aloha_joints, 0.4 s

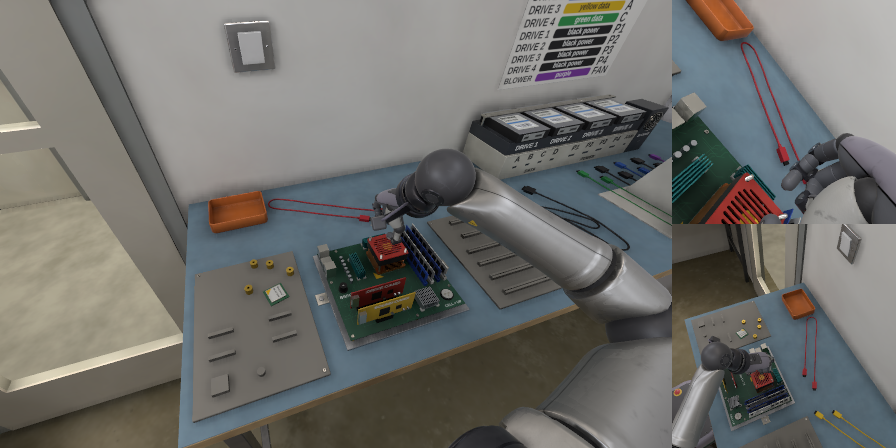R joints 153 95 50 124 75 84 -139, 424 -323 95, 0 0 -100, 98 -20 0, 13, tips 14 21 90, 14 57 91, 5 37 62, -8 34 55. Torso joints 653. Base. Head -30 42. Camera 122 -44 477, 64 -37 -67, -50 -87 0
[2.670, 1.654, 0.877, 2.171, 1.306, 1.468, -2.424, 0.17, 0.014, 0.021, 0.090, 0.014, 0.057, 0.091, 0.005, 0.037, 0.062, -0.008, 0.034, 0.055, 0.653, 0.000, 0.000, 0.000, -0.525, 0.732]

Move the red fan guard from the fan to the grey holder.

[2.670, 1.652, 0.877, 2.172, 1.305, 1.469, -2.422, 0.59, 0.015, -0.001, 0.105, 0.015, 0.082, 0.106, 0.003, 0.055, 0.099, -0.009, 0.041, 0.088, 0.653, 0.000, 0.000, 0.000, -0.527, 0.732]
